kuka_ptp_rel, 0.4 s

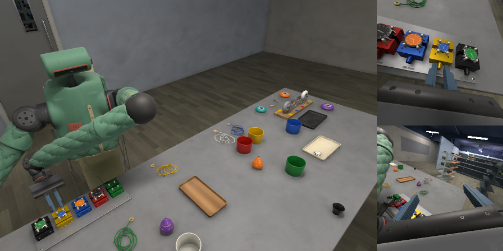R joints 32 42 13 134 -97 68 -24, 623 -313 295, 68 73 -7, 68 -59 44, 110. L joints 112 3 -108 123 -116 99 136, 592 -151 23, 72 21 -66, 28 -96 0, 17. Torso joints 483. Base. Camera 1350 103 768, -78 33 -54, 41 91 -4

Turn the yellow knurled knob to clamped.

R: PTP_REL {A1 -0.11, A2 -0.01, A3 0.12, A4 -0.05, A5 0.09, A6 -0.01, A7 -0.11}
L: PTP_REL {A1 0.46, A2 0.17, A3 0.75, A4 -0.06, A5 0.68, A6 0.28, A7 -0.56}
L: GRIP(15.8)
SET_base({forward 0.0, left 0.0, turn_left 0.05})
